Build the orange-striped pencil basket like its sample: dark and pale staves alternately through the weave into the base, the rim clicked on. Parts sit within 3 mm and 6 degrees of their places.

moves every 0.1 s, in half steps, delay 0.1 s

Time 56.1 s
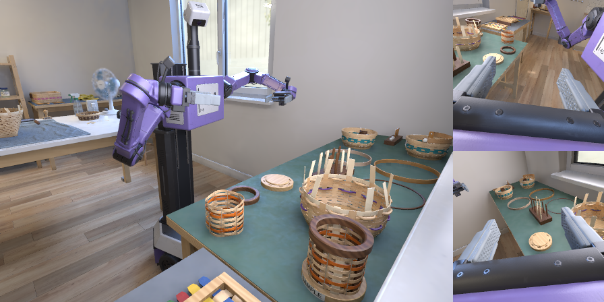C518 R489520440593513533534499406094e405572470 L559536569449509414414503551094e537507679

hold
B500500497
B500500489
B500500477
R498500499 B500500465
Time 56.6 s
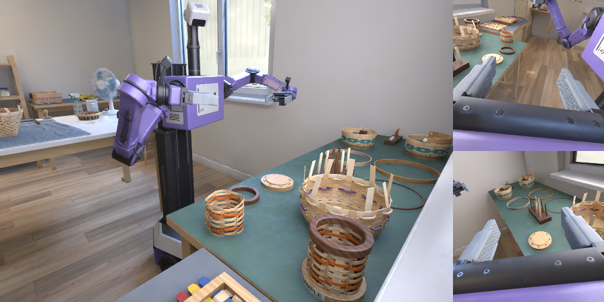C518 R485520439594513531531499405094e401572471 L558536566447509416416503554094e540507677

R496500499 L499500497 B500500455
R496500499 L499500497 B500500445
B500500437
R498500499 B500500429
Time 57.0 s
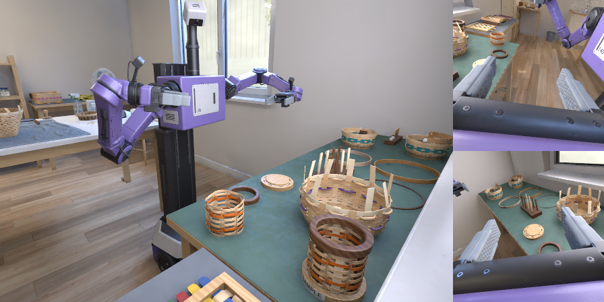C518 R464520434598513516517499401094e386572479 L555536549435509425425503566094e553507661

L499500497 B500500424
R498500499 B500500419
B500500416
B500500415
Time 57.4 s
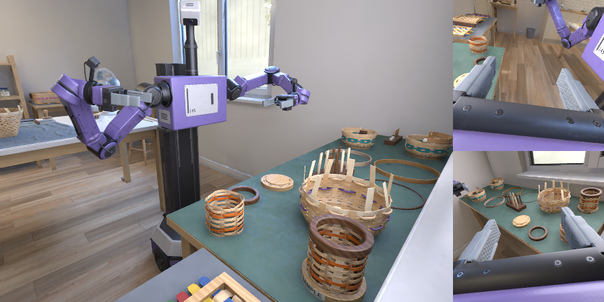C518 R430520434599513494494500400094e364572495 L545536525420509441441503581094e568507635

B500500416
R499500502 B500500418
B500500422
B500500427
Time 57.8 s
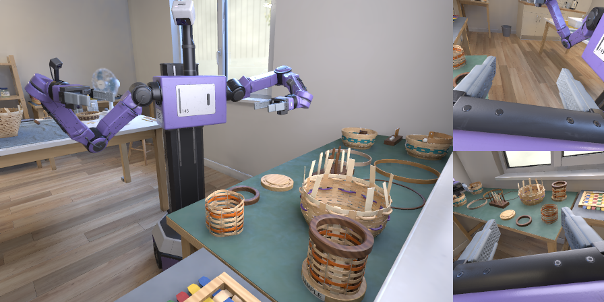C518 R400520440596513474474500404094e350572511 L531536506409509459459503591094e576507612

B500500434
B500500442
R503500499 B500500452
L501498503 B500500463
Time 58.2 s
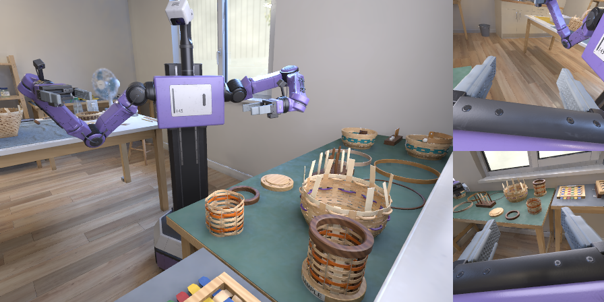C518 R373520452589513455455500411094e337572534 L514536490403509478478503597094e579507582

B500500473
R503498499 L504500501 B500500485
R503498499 L504500501 B504500499
B515500518
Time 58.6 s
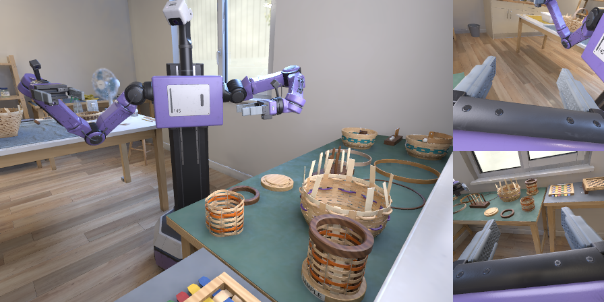C518 R367520455586513451451499413094e335572539 L510536487402509483483504598094e579507575

B531501537
R508504490 L505504493 B544502551
L507506492 B548502554
B542502546
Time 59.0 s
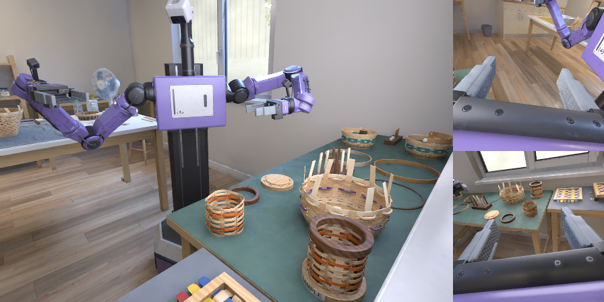C518 R384520435591513460460500408094e341572520 L523536482404509472473503596094e582507577

B527501530
R494494510 L494496509
R489494511
L492496503
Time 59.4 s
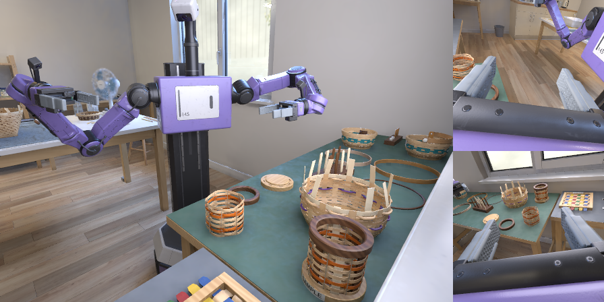C518 R398520422594513467467499406094e351572499 L533536479407509466466503594094e585507578

R497500501
hold
hold
hold
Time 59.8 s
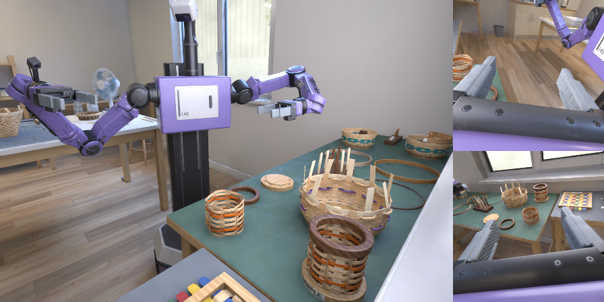C518 R397520422593513467467500406094e350572499 L533536478407509466466503594094e585507578

hold
hold
hold
hold
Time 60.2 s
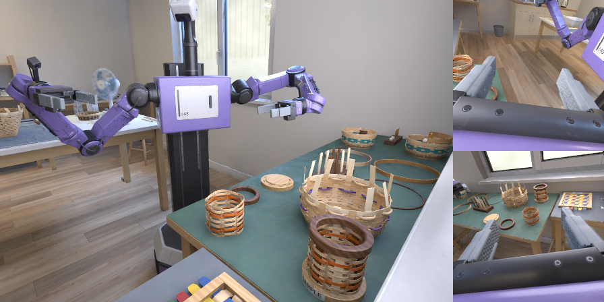C518 R397520422593513467467500406094e351572499 L532536478407509466466503594094e585507578

L503502499497500497500
L504506495491502490500
L511510489482504480500
L515516484473506470500
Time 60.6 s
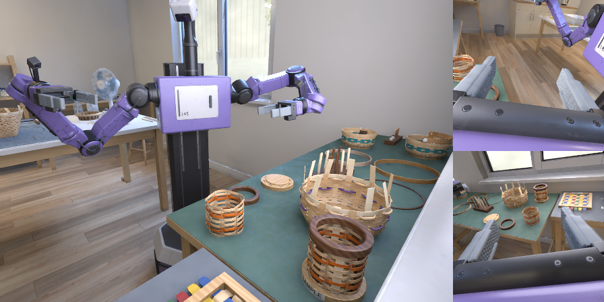C518 R397520422593513467467499406094e351572499 L533537478407511466466507594094e585507578

L521520480464508460500
L525524475457512451500
L532526468448518442500e490460461
L537528461442526434500
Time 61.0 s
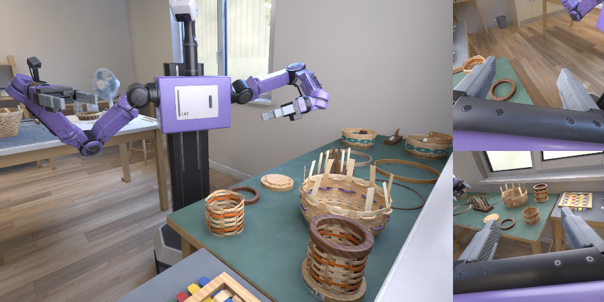C518 R397520422593513467467499406094e351573499 L537541474410528467478537590094e584502573

L539526455435534427500
L542526448430544421500
L545522442425554414500e477454435
L546518434422564411500e469450425
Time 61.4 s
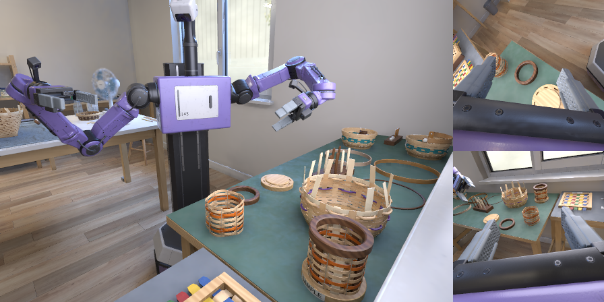C518 R397520422593513467467499406094e351573499 L544545466420552471520569569094e581495563

L542512426420576408500e465452421
L537506418423588407500e459458415
L530498409426598406500e454464411
L522492401428608405500e449468406
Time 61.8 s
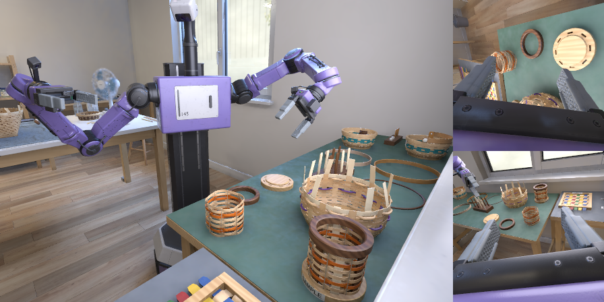C518 R397520422593513467467499406094e351573499 L550546454441577474577563514094e575488550

L509486396432616406500e443474406
L498482392438624406500e438480406
L484478388446628409500e434488407
L470474387451630412500e429494407
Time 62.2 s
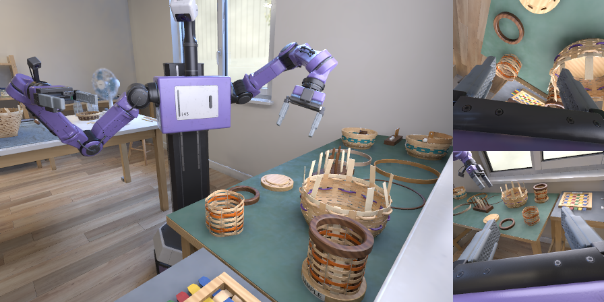C518 R397520422593513467467499406094e351572499 L551544436469591474580511441094e565484534

L456472388459630415500
L442472391464628417500
L432474395469624421500
L423476401474620425500
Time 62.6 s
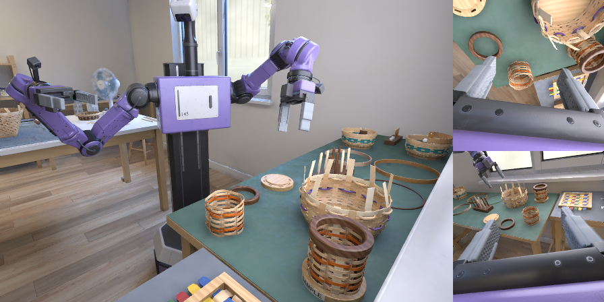C518 R397520422593513467467500406094e351573499 L544540421489594469525472407094e556485523

L418478409480614427500
L416480419484608431500
L415484427487600437500
L417486437491590442500
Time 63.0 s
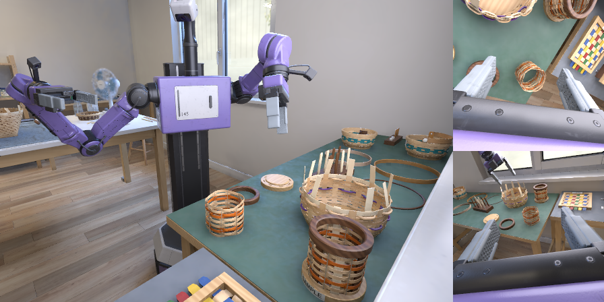C518 R397520422593513467467500406094e350573499 L529536405505591459446468422094e540489510

L421488445491580447500e441526464
L427492456493572452500
L435494463495562459500
L445496471496552466500
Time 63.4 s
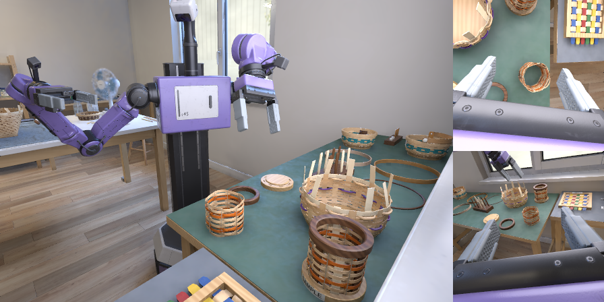C518 R397520422593513467467500406094e350573499 L518535397511587453415484450094e533492505

L453496477498540473500
L464498483498530478500
L476498490500520485500
L487498495499512491500
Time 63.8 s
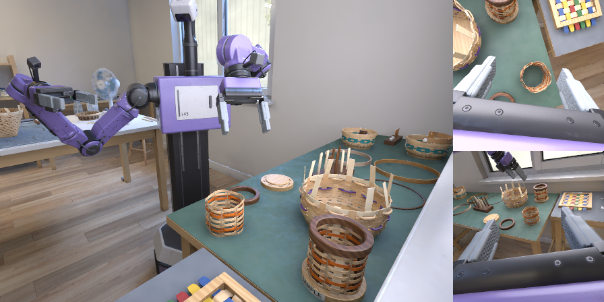C518 R397520422593513467467500406094e351573499 L510535394514585449404499473094e525495502

hold
hold
hold
L502512501500500500460
L502528501500500500460
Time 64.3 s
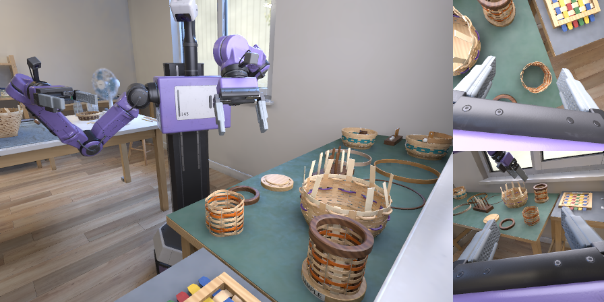C518 R397520422593513467467500406094e351573499 L509535393514585448403500475094e525495502

L502560501500500500460e522514498
L502590501499500502473
L502618501
L502632501
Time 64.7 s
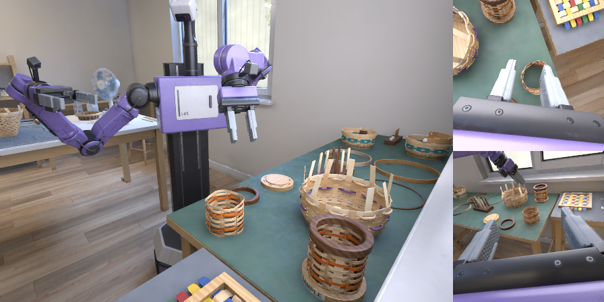C518 R397520422593513467467500406094e351572499 L509544393513585448403500475034e529498502

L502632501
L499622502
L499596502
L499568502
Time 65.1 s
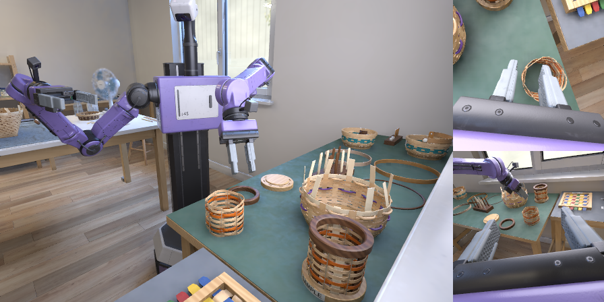C518 R397520422593513467467500406094e351572499 L510565393513585448403500475034e530504500

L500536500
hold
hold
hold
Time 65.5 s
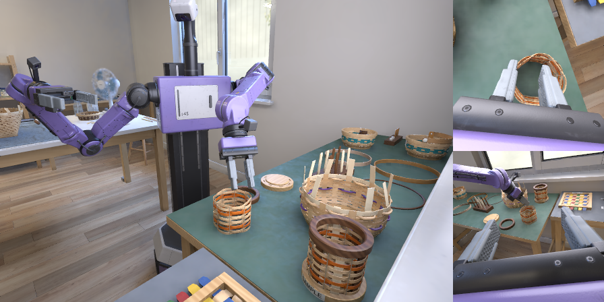C518 R397520422593513467467500406094e351572499 L510572393513585448403500475034e529506499

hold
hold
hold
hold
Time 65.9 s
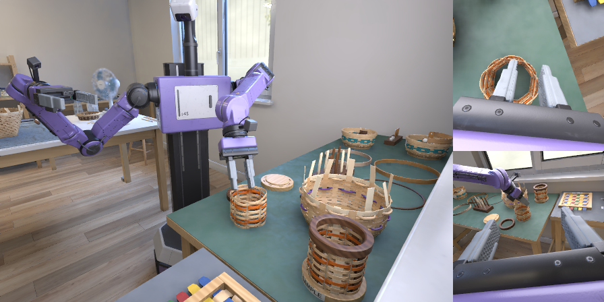C518 R397520422593513467467500406094e351572499 L510572393513585448403500475034e529506499

L494502510502500501496e506498502
L486506520e507492503
L478508528504500500500e504490501
L478510528506500500500
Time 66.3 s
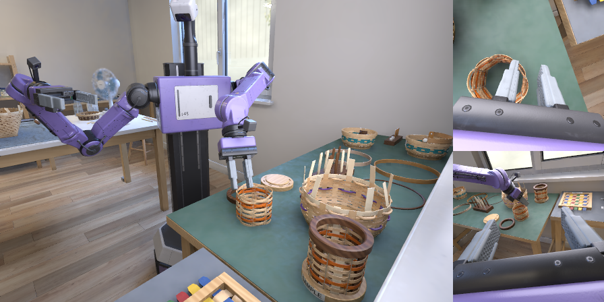C518 R397520422593513467467500406094e351573499 L509572395513585449403500475030e530505499

L483516521
L489524511
L496538505
L499548502
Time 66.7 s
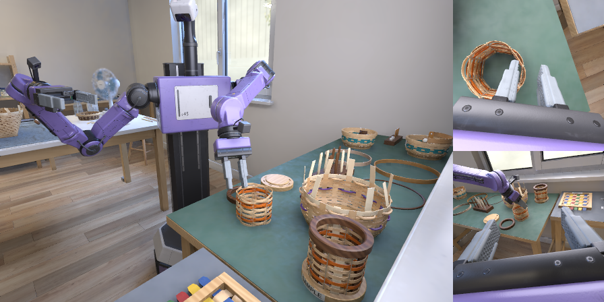C518 R397520422593513467467499406094e351572499 L506575398513586451403500475030e530505499

L500548500
L500538500
L500522500
hold
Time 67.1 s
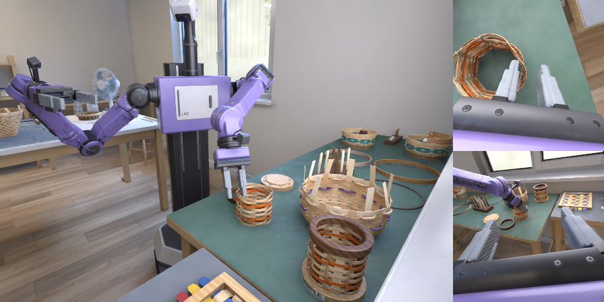C518 R397520422593513467467500406094e351572499 L506582398513586451403500475030e529507499

hold
hold
L500500500500500500477
hold
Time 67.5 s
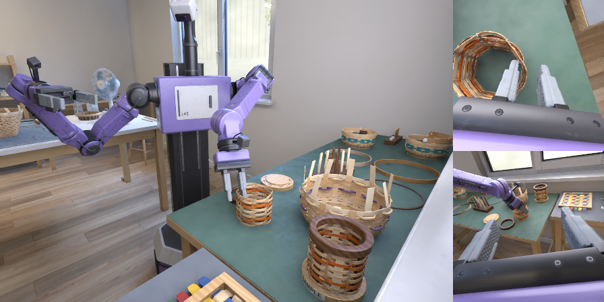C518 R397520422593513467467500406094e351572499 L506583398513586451403500475030e529508498

hold
hold
L500494500
L500482500500500500497
L502468501500500500497
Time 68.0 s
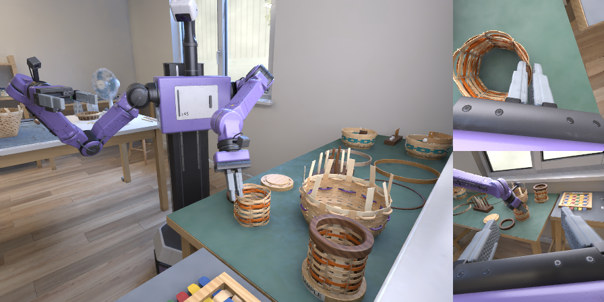C518 R397520422593513467467500406094e351572499 L506583398513586451403500475010e529508499

L503460503500500500497
L506458511500500500497
L513462520500502500497
L519468527500502500497
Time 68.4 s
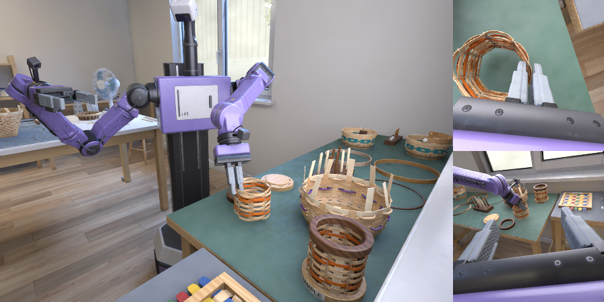C518 R397520422593513467467500406094e351572499 L506578399513586451403500475010e530505499

L520476530500504500497
L525480536e540468524
L531484547500504500500e549464533
L542484566500506500500e563454547
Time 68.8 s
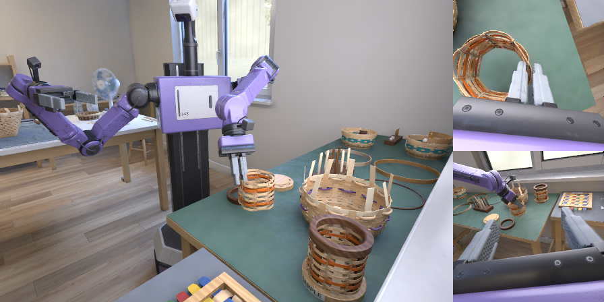C518 R397520422593513467467500406094e351572499 L510573404512586451403500477010e537497504

L558488588500508500500e576446563
L568490605502508501500e585444579
L574492616502508501500e589450589
L576494618502510501500e590460598
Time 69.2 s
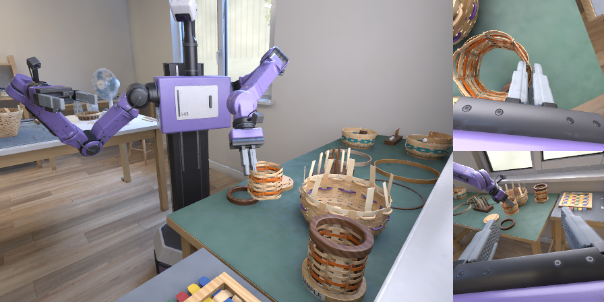C518 R397520422593513467467500406094e351572499 L519571418510586450402500481010e550488516

L577494619502510501500e589470607
L573496613502510501500e583482606
L566496604502508501500e571492602
L551500583e555500582
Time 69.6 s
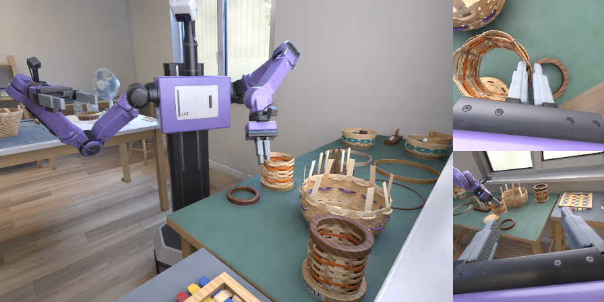C518 R397520422593513467467500406094e351573499 L530570434507586449401500486010e561485528

L534508555500504500500e537504553
L520510530
L508510512
L505504504503500499500
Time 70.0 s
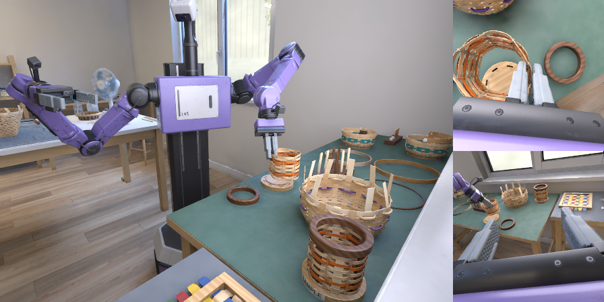C518 R397520422593513467467499406094e351572499 L537570445505586449401499489010e569485540

L501502503
hold
hold
L494504509
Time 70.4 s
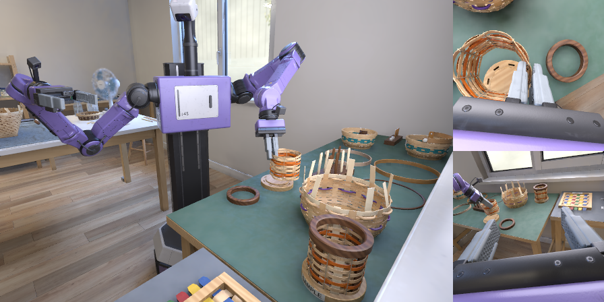C518 R397520422593513467467500406094e351572499 L537571446506586450401500489010e569485539

L488510519500498500500
L480520535500496500500
L475526542498494499500
L479530537
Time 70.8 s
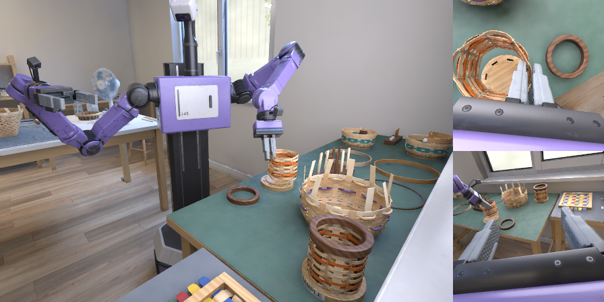C518 R397520422593513467467500406094e351572499 L535573450507586450401500487010e568483540

L486530525
L494530510
L499526504502500501500
L499520502
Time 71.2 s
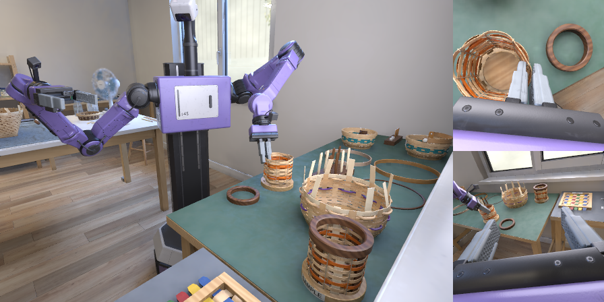C518 R397520422593513467467500406094e351572499 L533578453507586450401500486010e567484539

hold
hold
hold
L500502500500500500516
hold
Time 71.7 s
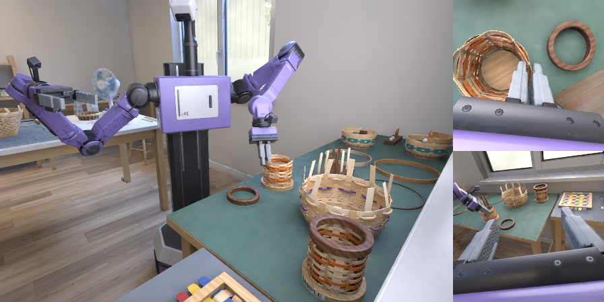C518 R397520422593513467467499406094e351572499 L533579453507586450401500486010e567484538

hold
hold
L500492500
L500480500e504498512
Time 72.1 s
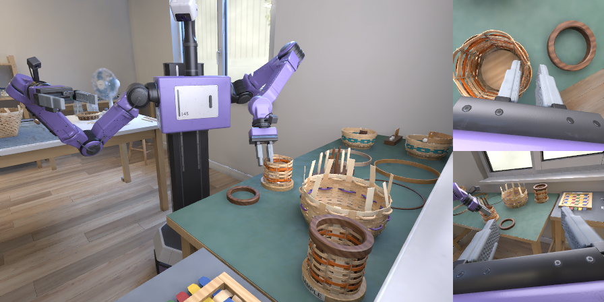C518 R397520422593513467467500406094e351572499 L533579453507586450401500486026e567484538

L500460500
L500440500
L502436501499498502500
L506448502499494502500
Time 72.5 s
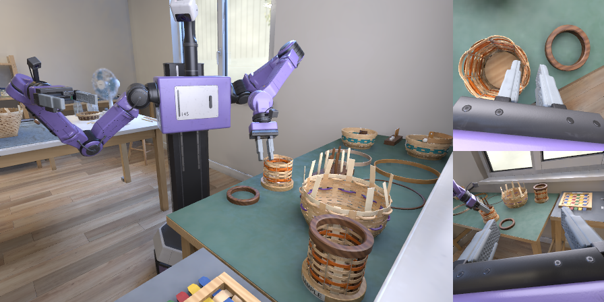C518 R397520422593513467467500406094e350573499 L533573453507586450401500486026e568483541

L514468503502484505492
L526486504503472508500
L536494506504462510500
L540498507506456513500e498494506
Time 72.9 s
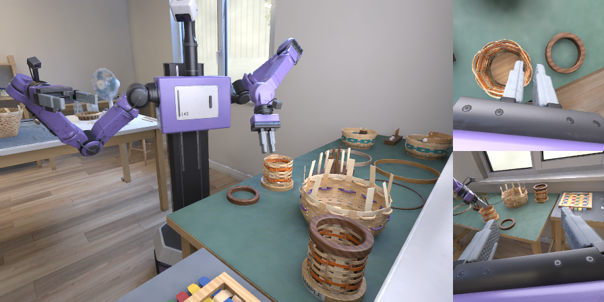C518 R397520422593513467467500406094e351573499 L536568454510587452404496473018e567480544

L542496508506454513500e498494506
L544498509506454513500e499496504
L543498511506454513500
L541498510506454513500
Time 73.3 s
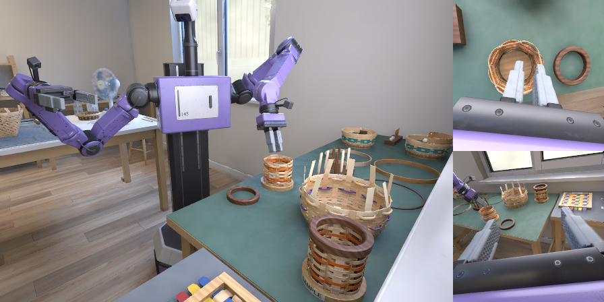C518 R397520422593513467467499406094e351573499 L542567455514589457413491452018e567479545

L541498510506454513500
L541498510506454513500
L542498508504454512500
L541498510506454513500
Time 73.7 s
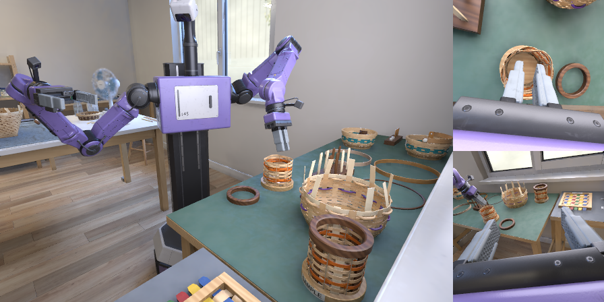C518 R397520422593513467467500406094e351573499 L550567457518592465431486429018e565477546

L541498510506454513500
L539498509506454513500e499500497
L539498509506454513500e501500498
L539498509506454513500e501502498
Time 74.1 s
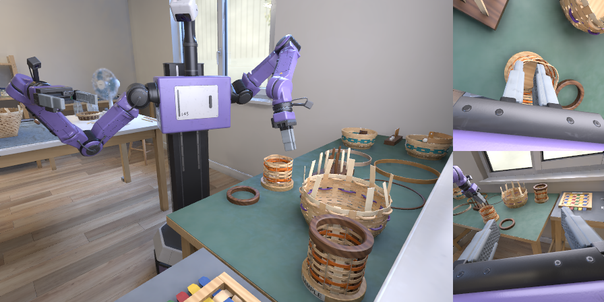C518 R397520422593513467467500406094e351573499 L555567458519594472450485415018e565477546

L541498510506454513500
L541498510506454513500
L539498509506454513500
L539498511506452513500
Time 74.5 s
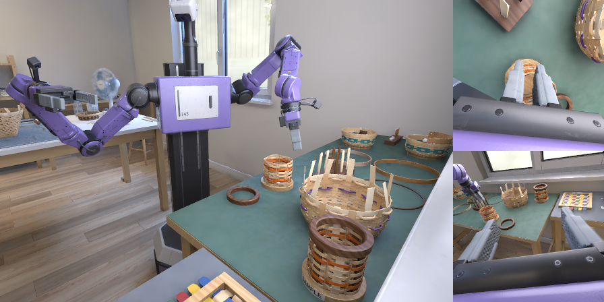C518 R397520422593513467467500406094e351573499 L563566460518596481478485404018e565477545

L539498511506452513500
L538498509504454512500
L538498509504454512500
L538498509506454513500
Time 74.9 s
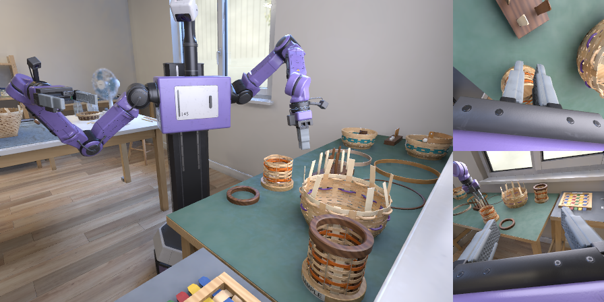C518 R397520422593513467467499406094e350573499 L569566461515598487505487401018e564477544

L539498511506454513500
L538498509506454513500
L538498509506454513500e509510495
L538498509506454513500
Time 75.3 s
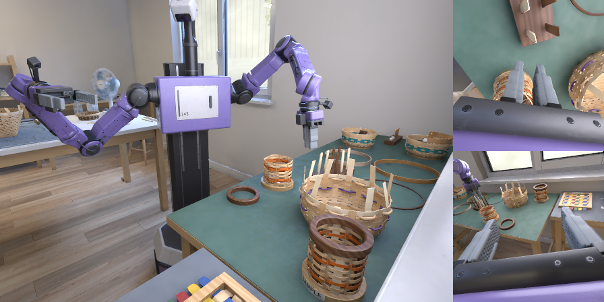C518 R397520422593513467467499406094e350573499 L574566462511599493529490405018e564478543

L538498509505454515500
L538498509506454513500
L534496507504458512500
L527498507503466510500
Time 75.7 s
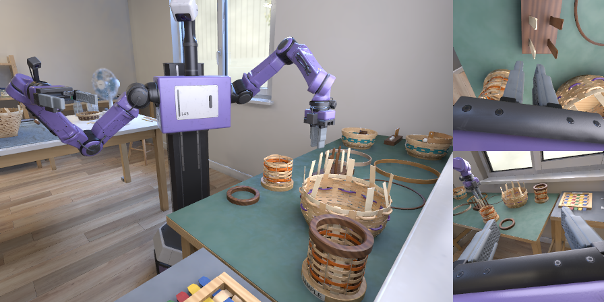C518 R397520422593513467467499406094e351572499 L581565464503600499556497417018e566480541

L517498505501476507500
hold
hold
hold
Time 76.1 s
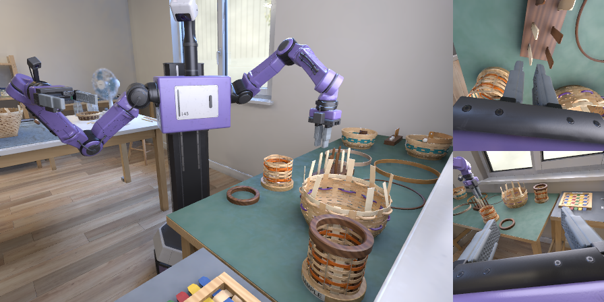C518 R397520422593513467467500406094e351572499 L583565464500600500564500423018e566480541

hold
L502508501
L502516501
L502534501
L502544501
